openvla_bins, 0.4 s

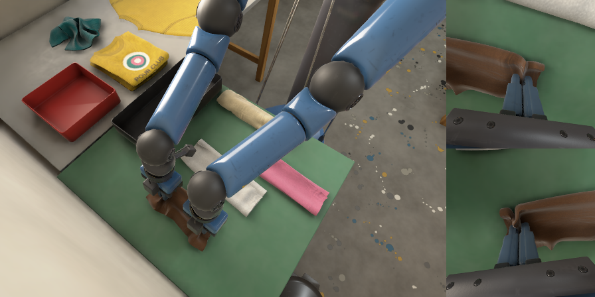R -161 123 710, -10 56 82, 80 54 -27, 6. L -50 203 669, -9 55 83, 80 54 -27, 6. Base. Camera 1503, 1 -47 -88

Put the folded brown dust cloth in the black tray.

128 128 128 128 128 128 16 128 128 128 127 128 128 17 128 128 128
